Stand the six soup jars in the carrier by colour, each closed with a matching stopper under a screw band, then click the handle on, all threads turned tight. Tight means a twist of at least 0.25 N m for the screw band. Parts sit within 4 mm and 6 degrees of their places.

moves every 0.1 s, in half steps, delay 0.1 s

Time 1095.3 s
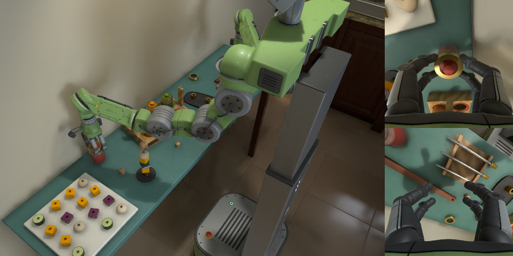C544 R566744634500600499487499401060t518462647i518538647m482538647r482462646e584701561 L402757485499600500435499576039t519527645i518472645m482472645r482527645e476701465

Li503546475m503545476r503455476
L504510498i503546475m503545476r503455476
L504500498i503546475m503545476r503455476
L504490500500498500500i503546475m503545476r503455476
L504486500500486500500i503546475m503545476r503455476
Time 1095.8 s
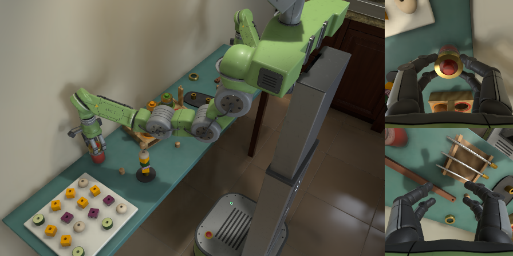C544 R565745634500600499487499401060t518462647i518538647m482538647r482462646e584701562 L402757485500600500436500577039t519527645i518472645m482472645r482527645e476701465

L502482500500470500500i503546475m503545476r503455476
L506484497500446500500i503546475m503545476r503455476
L508488497500424502500i503546475m503545476r503455476
L510492499500406500500i503546475m503545476r503455476
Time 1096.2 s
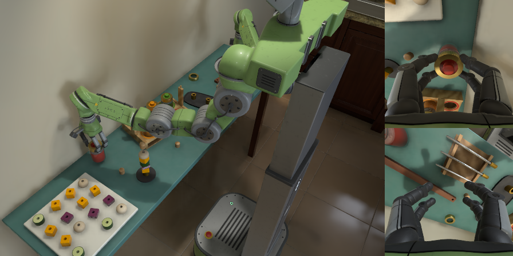C544 R565744634500600499487499401060t518462647i518538647m482538647r482462646e584701561 L402755485500600500418500557039t519527645i518472645m482472645r482527645e477700465

L510494499502394500500i503546475m503545476r503455476
L508494501502390500500i503546475m503545476r503455476
L510496499500388500500i503546475m503545476r503455476
L510494499500388500500i503546475m503545476r503455476
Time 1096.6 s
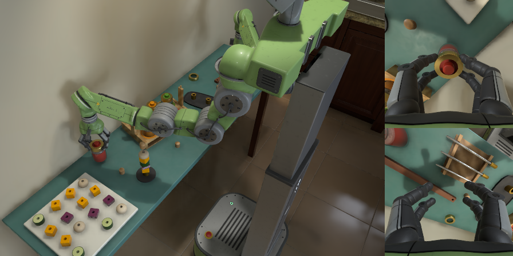C544 R565744634500600499487499401060t518462647i518538647m482538647r482462646e584701561 L404754485500600500401500486039t519527645i518472645m482472645r482527645e478697465

L512496497500388500500i503546475m503545476r503455476
L510494499500388500500t498468486i503546475m503545476r503455476
L510496499500388498500i503546475m503545476r503455476
L508496499502388500500i503546475m503545476r503455476
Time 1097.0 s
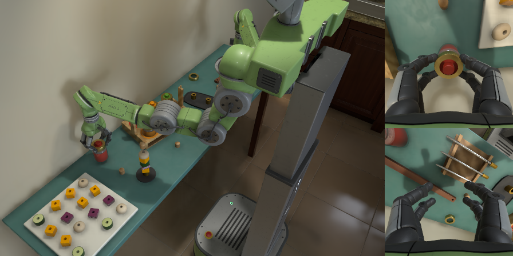C544 R565744634500600499487499401060t518462647i518538647m482538647r482462646e584701561 L405754485500600500441500419039t519527645i518472645m482472645r482527645e480694465

L508496499502388500500i503546475m503545476r503455476
L510498499500388500500i503546475m503545476r503455476e504492500
L510498499500388500500i503546475m503545476r503455476e506502499
L510498499500388500500i503546475m503545476r503455476e504502500
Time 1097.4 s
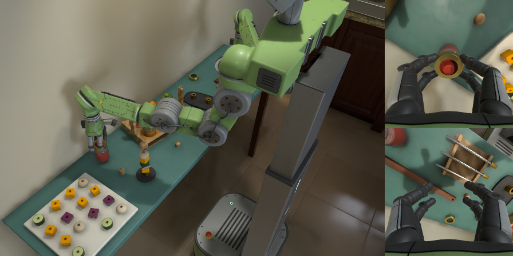C544 R565744634500600499487499401060t518462647i518538647m482538647r482462646e584701561 L407754485500600500516500401039t519527645i518472645m482472645r482527645e481691464

L510496499500388500500i503546475m503545476r503455476e504500500
L510498499500388500500i503546475m503545476r503455476e504502500
L510498499502388500500i503546475m503545476r503455476e504502500
L508496499502388500500i503546475m503545476r503455476e504502500
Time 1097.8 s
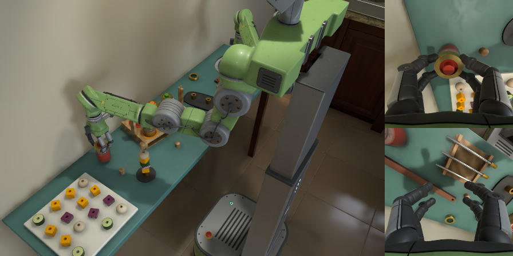C544 R565744634500600499487499401060t518462647i518538647m482538647r482462646e584701561 L408754485500600500581500442039t519527645i518472645m482472645r482527645e483692464

L510498497500388500500i503546475m503545476r503455476
L510500497500388500500i503546475m503545476r503455476e506500499
L510498499500388500500i503546475m503545476r503455476e506502499
L510498499500388500500i503546475m503545476r503455476e506504499
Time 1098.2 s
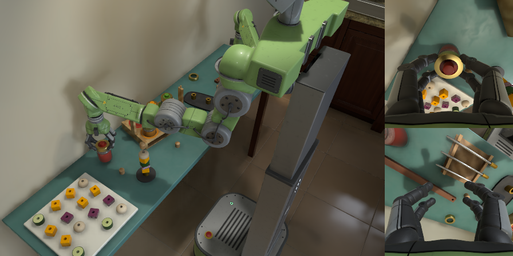C544 R565744634500600499487499401060t518462647i518538647m482538647r482462646e584701561 L410754485500600500598500517039t519527645i518472645m482472645r482527645e484692464

L510498499500388500500i503546475m503545476r503455476e506502499
L510500499502388500500i503546475m503545476r503455476e506498499
L510500499502390500500i503546475m503545476r503455476e506502499
L508500499500406500500i503546475m503545476r503455476e504502500
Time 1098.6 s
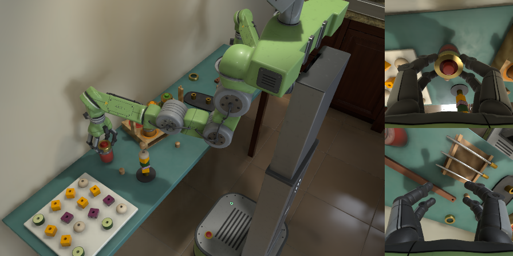C544 R565744634500600499487499401060t518462647i518538647m482538647r482462646e584701561 L411755485500600500557500582039t519527645i518472645m482472645r482527645e486693464

L508502499500426500500i503546475m503545476r503455476
L504498500500450500500i503546475m503545476r503455476
L504502498500470500500i503546475m503545476r503455476
L504512498500486500500i503546475m503545476r503455476
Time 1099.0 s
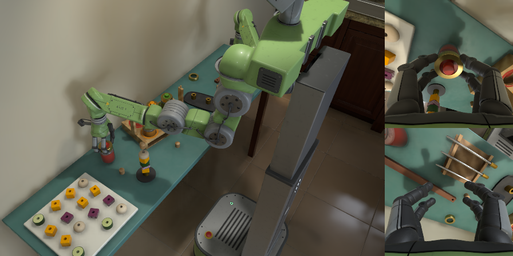C544 R565744634500600499487499401060t518462647i518538647m482538647r482462646e584701561 L412755485500600500513500599039t519527645i518472645m482472645r482527645e487693463

L506528497500494500500i503546475m503545476r503455476
L508534497i503546475m503545476r503455476
L510544497i503546475m503545476r503455476
L507548495t500467485i500546476
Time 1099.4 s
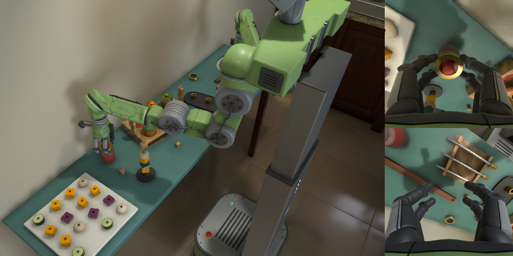C544 R566744634500600499487499401060t518462647i518538647m482538647r482462646e584701561 L413757485498600501508500600039t519527645i518472645m482472645r482527645e487693463

hold
L507546495
hold
L507546495499504494500
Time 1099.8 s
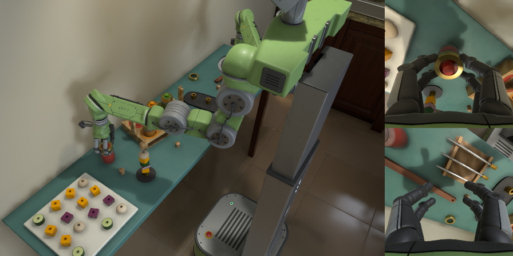C544 R566745634500600499487499401060t518462647i518538647m482538647r482462646e584701562 L413757485497600501508500600038t520526645i518472645m482473644r482527645e487694463

L507546495497530494500
L507546495498564496500
L507546495498594496500
L507546495497614494500
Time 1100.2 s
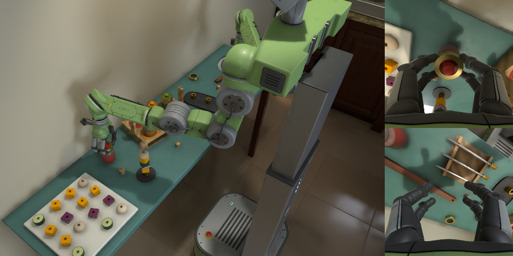C544 R566745634500600499487499401060t518462647i518538647m482538647r482462646e584701561 L413757485497600501536501593038t520526645i518472645m482473644r482527644e487695463

L507548495497622494500
Re500498502 L508548497497624494500e504540500
L508548497498624496500
L508548497496626496500
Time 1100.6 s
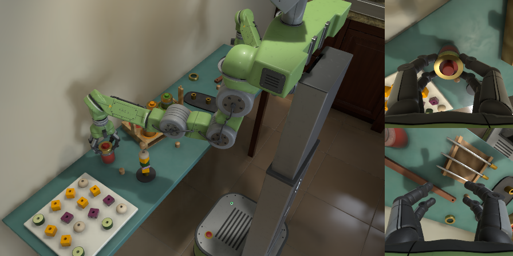C544 R566745634500600499487499401060t518462647i518538647m482538647r482462646e584701561 L413758485497600501593502536038t520526645i518472645m482473644r482527644e487698463

L508548497495626495500
L508548497495624495500
L508548497497624494500
L508548497498624496500
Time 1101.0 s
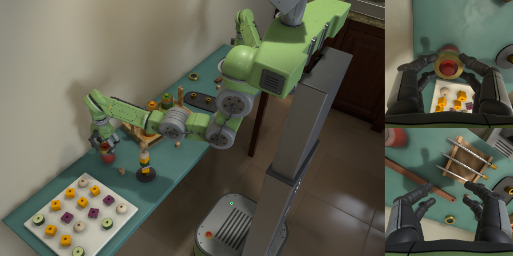C544 R566744634500600499487499401060t518462647i518538647m482538647r482462646e584701561 L413758485498600501588502452038t520526645i518472645m482472644r482527644e487702464

L510548497498624496500
L510548497496624496500
L510548497496626496500
L510548497496626496500
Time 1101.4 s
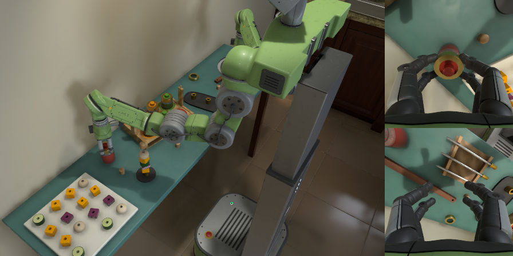C544 R566744634500600499487499401060t518462647i518538647m482538647r482462646e584701561 L413758485497600501521501402038t520526645i518472645m482473644r482527644e487704463

L509548495497624494500
L509548495497624494500
L509548495496624496500
L509548495496624496500
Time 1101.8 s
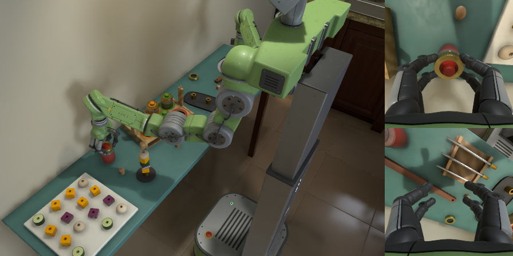C544 R566744634500600499487499401060t518462647i518538647m482538647r482462646e584701562 L413758485498600501439500421038t520526645i518472645m482473644r482527644e486707464

L509548495496624496500
L509548495498626496500
L509548495498626496500
L509548493498622496500
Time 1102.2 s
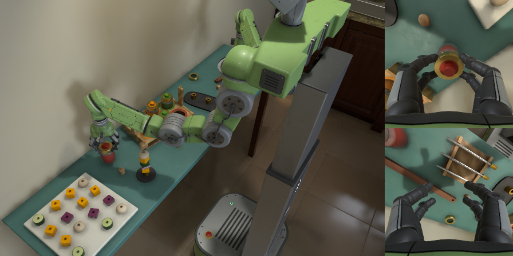C544 R566744634500600499487499401060t518462647i518538647m482538647r482462646e584701561 L413758485498600501400498494037t521526645i518473645m482473644r482527644e486710464

L494502499502462500500i500545477m500544479r500455478
hold
hold
L500506498500486500500
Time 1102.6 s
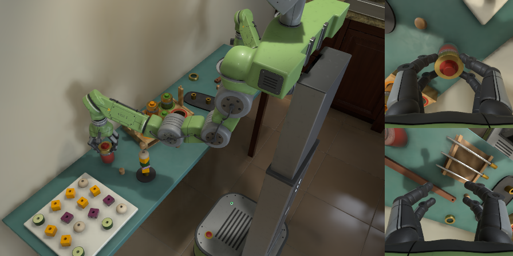C544 R565745634500600499487499401060t518462647i518538647m482538647r482462646e584701561 L412758485498600502401498489038t520526645i518473645m482473644r482527645e486709464

hold
hold
hold
L504506498
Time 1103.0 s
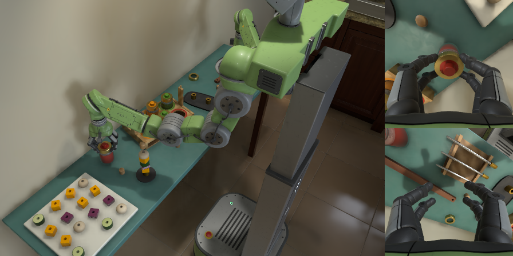C544 R566744634500600499487499401060t518462647i518538647m482538647r482462646e584701561 L411758485498600501401498487038t520526645i518473645m482473644r482528645e486709464

L506490503
L510456517498500496500
L512418535m500545477r500455477
L516390552498500498500
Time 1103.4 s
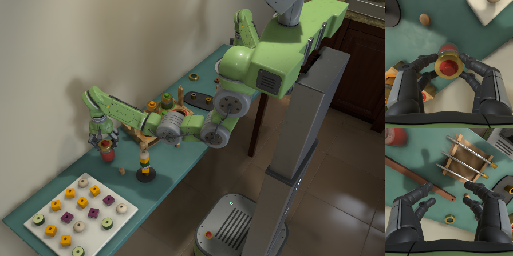C544 R565744634500600499487499401060t518462647i518538647m482538647r482462646e584701561 L412753488500600501401500487038t520526645i518473645m482473645r482527645e486707464

L526382565498498500500
L529376577e501400538
L536380584500498500500
L541386590
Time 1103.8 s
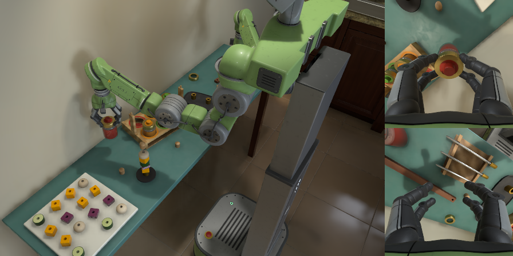C544 R565744634500600499487499401060t518462647i518538647m482538647r482462646e584700561 L417729501499600499401499486038t520526645i518473645m482473645r482527645e485692471

L549408589
L551422589
Re498508504 L555450586
L558480582
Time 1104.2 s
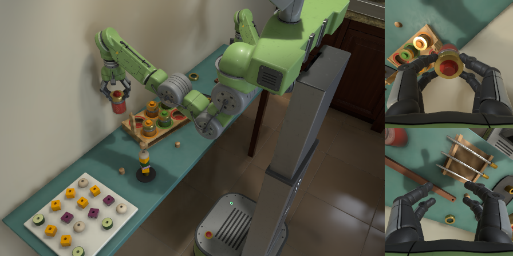C544 R565744634500600499487499401060t518462647i518538647m482538647r482462646e584700561 L427712520499600499401499485038t520526645i518473645m482473645r482527645e488675479

L557512572
L549544559502504500500e523520523
L537574542502506498500
L525596523502506500500
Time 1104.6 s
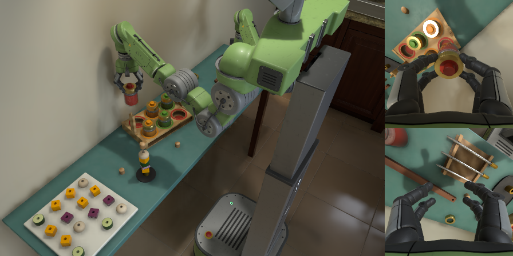C544 R566745634500600499487499401060t518462647i518538647m482538647r482462646e584701561 L437717535500600499401500487038t520526645i518473645m482473645r482527645e493674486

L515606508500506500500
L508606497500508500500
L503586492
L501556490
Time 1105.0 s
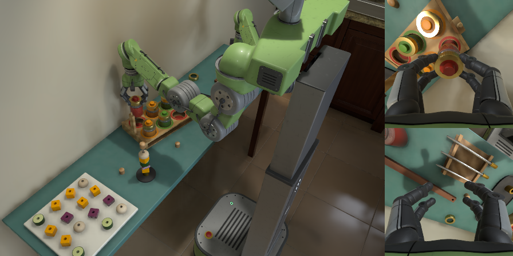C544 R565745634500600499487499401060t518462647i518538647m482538647r482462646e584701561 L440738537500600499400500491038t520526645i518473645m482473645r482527645e496687486

L501524494
L502506498
L502500498
hold
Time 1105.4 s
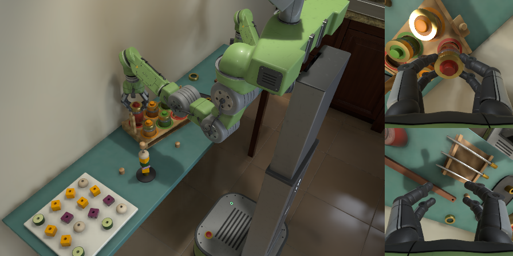C544 R565744634500600499487499401060t518462647i518538647m482538647r482462646e584701561 L440744537500600499400500492038t520526645i518473645m482473645r482527645e496692485

L500498496
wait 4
L502496496
hold
hold
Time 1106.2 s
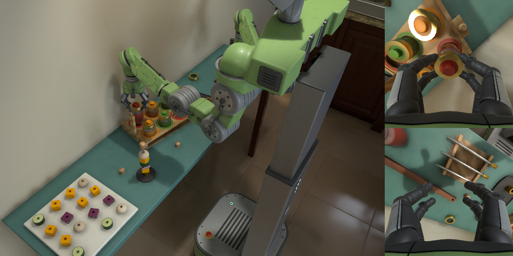C544 R565745634500600499487499401060t518462647i518538647m482538647r482462646e584701561 L440744536500600499400500492038t520526645i518473645m482473645r482527645e496693485

hold
L500502498502500500500
L498508500
L498522498
L500534498
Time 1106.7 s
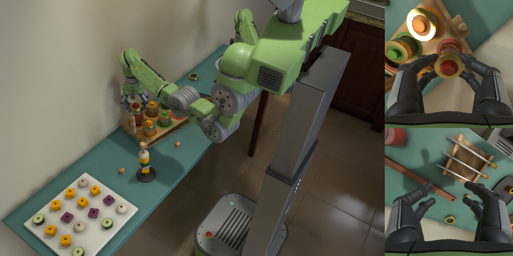C544 R565745634500600499487499401060t518462647i518538647m482538647r482462646e584701561 L439745536500600500400500492038t520526645i518473645m482473645r482527645e496693485

L502544498
L502542498
L502530498
L502518498
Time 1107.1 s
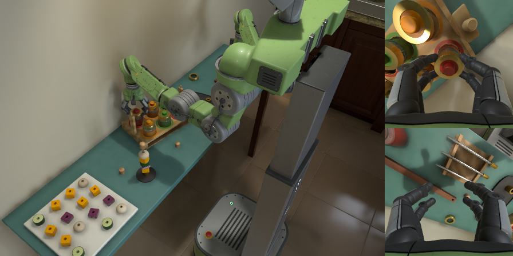C544 R565745634500600499487499401060t518462647i518538647m482538647r482462646e584701561 L439754536500600500400500492038t520526645i518473645m482473645r482527645e496697485

hold
L502500498
Lt498469486m500545475
hold
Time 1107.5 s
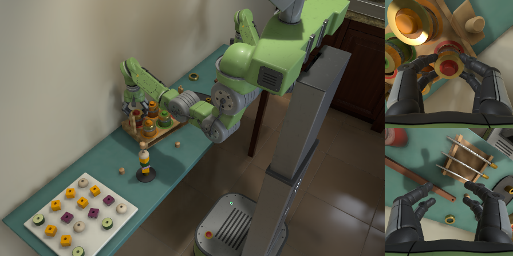C544 R566744634500600499487499401060t518462647i518538647m482538647r482462646e584701561 L439756536500600500400500492038t520526645i518473645m482473645r482527645e496698485

R496500498 L502502498t498476491i500536485m500536484r500464485
R478502501 Lt499491498i500513497m500513497r500487497
R452506504502502502500 Lt500501500i500500501m500500501r500500501
R422516507502504502500 Lt500501500i500499500m500499500r500501500
R403526512502506500500 Lt500501500i500499500m500499500r500501500
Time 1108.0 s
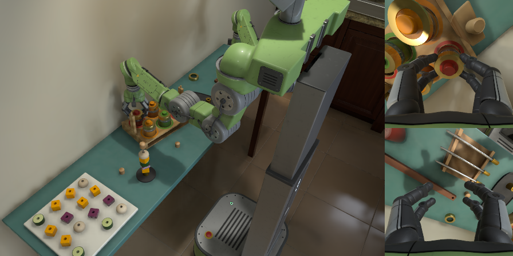C544 R561745634500600500486500401060t518462647i518538647m482538647r482462646e582701563 L439756536500600500400500492040t520528646i518471646m482472645r482529645e496698485

R393532513500508500500 Lt500501500i500499500m500498500r500501500
R393534513 L500496498t500505500i500495500m500495500r500505500
R395534511502506502500 L502472498t499509500i500492500m500491501r500508501
R395536511502506502500 L501444494t498509501i500491500
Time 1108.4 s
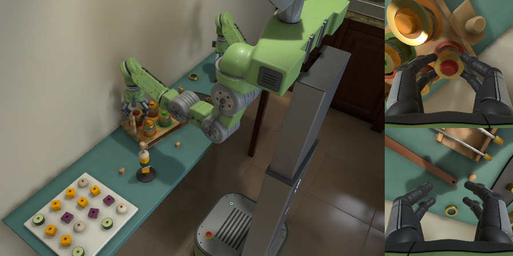C544 R540752637501600499482499402060t518462647i518538647m482538647r482462646e573704569 L439756536500600500400500492046t521531646i518469646m482469645r482531646e496698485

R394536509502506504500 L499418474t498505501i500495501m500496501r500504501
R396536508502506504500 L496408446
R410534507502506502500 L490420415i500501500
R426528507502506502500 L485444391t500499500i500501500
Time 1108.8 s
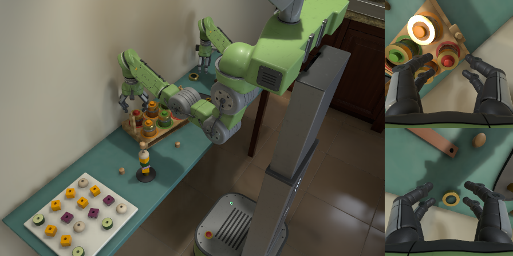C544 R519760640501600499478500402060t518462647i518538647m482538647r482462646e562704575 L439741532500600500400500492062t519539647i518461647m482462646r482538647e497692482

R450518504 L483466377
R472510501 L485480373
R490504499 L485490373
R498502498 L485498371
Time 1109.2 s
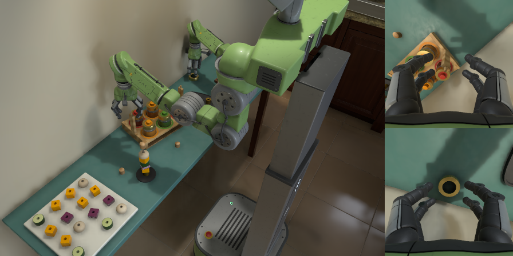C544 R507764641501600500475500403060t518462647i518538647m482538647r482462646e554701579 L435733509500600501400500492060t519538647i518462647m482462646r482538647e500690470

L485506373
L485512373
L483516375
Re498496502 L483520375e498528462
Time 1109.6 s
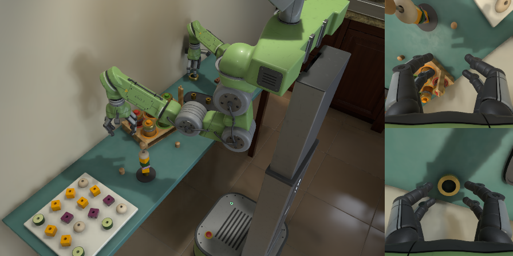C544 R507765641500600500475500403060t518462647i518538647m482538647r482462646e554702579 L432734484500600501400500492060t519538647i518462647m482462646r482538647e503693460

L485526377
L486534383
L489538409
L494536436
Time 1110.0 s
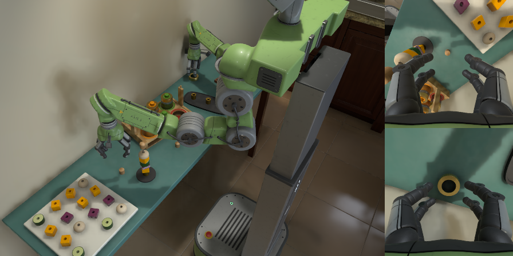C544 R507765641500600500475500403060t518462647i518538647m482538647r482462646e554701579 L429739459500600501400500492060t519538647i518462647m482462646r482538647e502698452

L498522468
L501508490
hold
hold
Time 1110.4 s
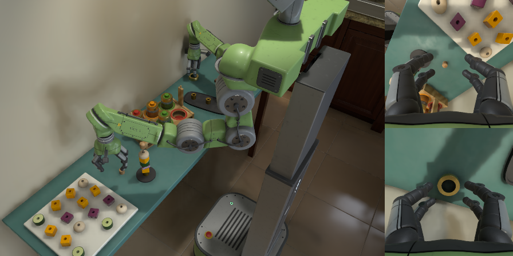C544 R507765641500600500475500403060t518462647i518538647m482538647r482462646e554701579 L428744450500600501400500492060t519538647i518462647m482462646r482538647e502702450

hold
hold
hold
L502498502
hold
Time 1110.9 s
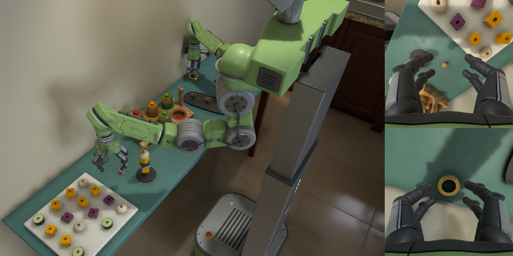C544 R507765641500600500475500403060t518462647i518538647m482538647r482462646e554701579 L428744451500600500400500492060t519538647i518462647m482462646r482538647e502702450

hold
hold
R502522500
R502544500
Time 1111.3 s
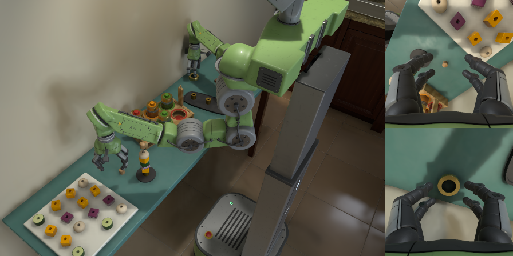C544 R507765641500600500475500403060t518462647i518538647m482538647r482462646e554701579 L428744451500600500400500492060t519538647i518462647m482462646r482538647e502702450

R504548498
R502532500
R502522498500500502500
R502514498 L502500498
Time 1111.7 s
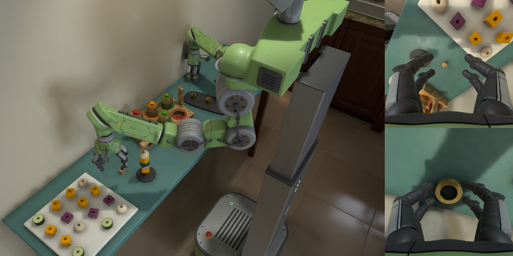C544 R507774641500600500475500403060t518462647i518538647m482538647r482462646e554703580 L428744451500600500400500492060t519538647i518462647m482462646r482538647e502702450

R502506498
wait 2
Rt500503500i500497500m500497500r500503500
Rt500509500i500492500m500491500r500508500 L502498500
Rt500512500i500488500m500488500r500512500
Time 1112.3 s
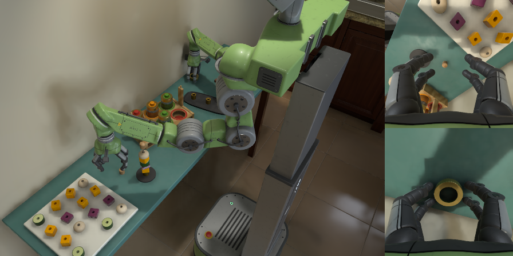C544 R507775641500600500475500403059t518463647i518538647m482538647r482463646e554704580 L428744451500600500400500492060t519538647i518462647m482462646r482538647e502702450

Rt500511500i500488500m500489500r500511500
Rt500509497i500487497m500487497r500513497
Rt500521492i500469489m500469488r500529489
R502500500t500533484i500454476m500454475r500544477
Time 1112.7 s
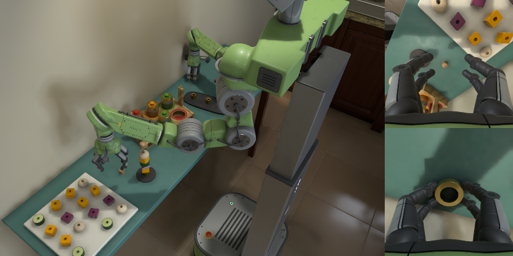C544 R507775641500600500475500403042t518471647i518530647m482529647r482472647e554704580 L428744451500600500400500492060t519538647i518462647m482462646r482538647e502702450

Rr500544477
Rt500532485i500455476m500455476
Rt499532485r500544477
Ri500454476m500454476
